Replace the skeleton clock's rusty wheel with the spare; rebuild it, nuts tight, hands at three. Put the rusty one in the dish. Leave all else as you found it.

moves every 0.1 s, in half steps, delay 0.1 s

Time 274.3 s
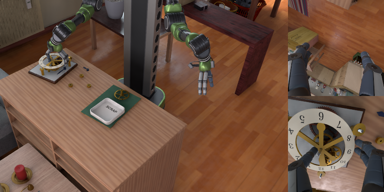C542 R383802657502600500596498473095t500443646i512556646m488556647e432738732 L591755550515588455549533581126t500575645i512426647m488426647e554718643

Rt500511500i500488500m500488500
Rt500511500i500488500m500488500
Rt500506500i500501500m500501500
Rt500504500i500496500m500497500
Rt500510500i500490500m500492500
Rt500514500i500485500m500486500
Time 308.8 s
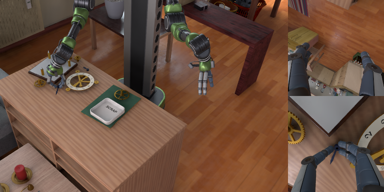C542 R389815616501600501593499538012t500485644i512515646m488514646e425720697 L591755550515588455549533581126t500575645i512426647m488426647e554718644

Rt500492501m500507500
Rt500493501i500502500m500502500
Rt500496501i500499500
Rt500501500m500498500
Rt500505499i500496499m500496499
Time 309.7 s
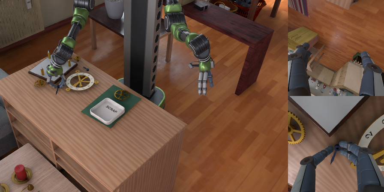C542 R389815616501600501593499538014t500485644i512516645m488516645e425720697 L590755550515588455549533581126t500575645i512426647m488426647e554718644

Rt500488502
Rt500487503
Rt500490502
R499496504t500492502
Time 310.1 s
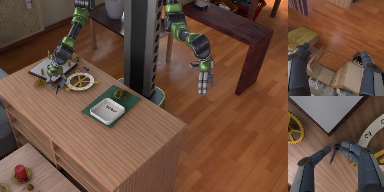C542 R389815616501600501593499538026t500478645i512522646m488521646e425720697 L591754550515588454549533581126t500575645i512426647m488426647e554718644

R499480504
R499460506t500501500i500496500m500497500
R495442519t500506499m500496500
R494434542t500507499i500496500
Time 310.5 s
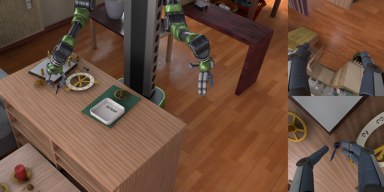C542 R389812616501600501593499537032t500472646i512521646m488521646e426722700 L590755550515588455549533581126t500575645i512426647m488426647e554718644

R491436574500500498500t500506499i500496500m500496500
R488438598t500505500
R484444613503498497500t500505500
R483448619t500503499i500498499
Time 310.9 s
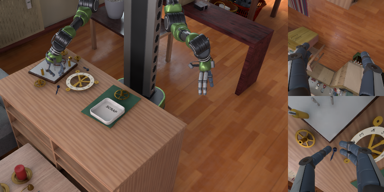C542 R387799629502600501593498538018t500481645i512516646m488516646e429731715 L591755550515588455549533581126t500575645i512426647m488426647e554718644

R482454623503500497500t500502500i500499500
R482458623503500497500t500502500i500498500m500498500
R481466625t500505498i500496499m500496499
R481476625503498497500t500501500i500499500m500499500
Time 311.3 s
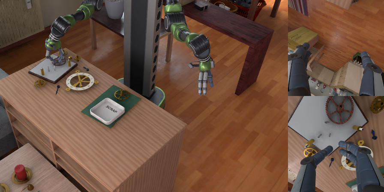C542 R384791651504600502592496538013t500484645i512515646m488515646e432738734 L591755550515588455549533581126t500575645i512426647m488426647e554718643

R484496615t500499501i500502501m500501501
R486512595501500496500m500502501
R491530564
R494536534t500499500
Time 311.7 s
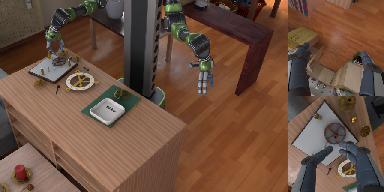C542 R381790670505600502592494539014t500484646i512515647m488515647e438741748 L591754550515588454549533581126t500575645i512426647m488426647e554718643

R497530514
hold
hold
hold
